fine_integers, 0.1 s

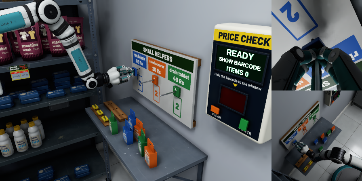R 826 43 250, 99 -14 2, -2 0 100, 0, tips 0 -7 146, 7 -1 146, 4 7 147, -5 7 147, -8 -1 146. Base. Camera 119 -956 663, 54 74 -40, 80 -60 -3
82622,4314,24971,12591,10921,11077,7,0,-715,14577,697,-102,14601,404,712,14684,-533,696,14702,-819,-122,14619,0,0,0

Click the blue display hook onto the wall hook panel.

83075,4115,24858,12296,10868,10892,688,0,991,13453,-2032,664,12291,-696,-811,13470,386,-1325,13283,2275,772,11920,-4,2,0
